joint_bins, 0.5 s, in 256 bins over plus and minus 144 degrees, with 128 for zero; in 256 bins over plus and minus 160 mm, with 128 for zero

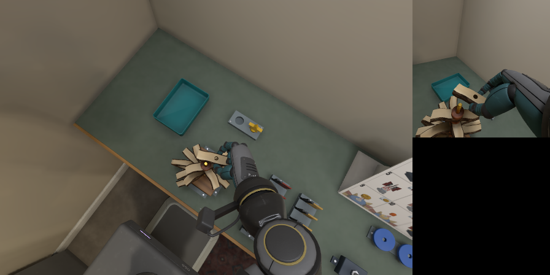R joints 55 2 44 106 45 58 -43, 468 64 335, -14 40 -90, 94 34 1, 9, tips 13 24 104, 13 54 105, 6 38 53. Torso joints 573. Base. Camera 415 61 729, 19 13 -97, 57 -82 0

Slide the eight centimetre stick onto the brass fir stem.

128 123 127 132 132 129 126 0 128 128 128 128 128 128 128 128 128 128 128 128 128
